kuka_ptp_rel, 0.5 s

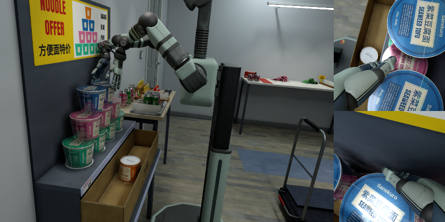R joints 122 10 47 57 31 -65 11, 567 -18 542, -60 60 -53, 70 8 -71, 36, tips 58 74 73, 28 118 84, 5 128 87, -19 120 84. L joints 139 3 61 91 64 -30 149, 534 21 553, 76 -25 -59, 49 -38 79, 36, tips 57 -74 73, 28 -118 84, 5 -127 88, -19 -120 84. Torso joints 790. Base. Camera 57 1261 773, 11 -95 -29, -99 -13 7

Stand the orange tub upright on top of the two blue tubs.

R: PTP_REL {A1 8.01, A2 2.19, A3 0.00, A4 2.81, A5 5.44, A6 -4.72, A7 4.82}
R: GRIP(36.5)
L: PTP_REL {A1 6.11, A2 -0.47, A3 1.59, A4 -5.71, A5 1.84, A6 -10.58, A7 -7.98}
L: GRIP(36.5)
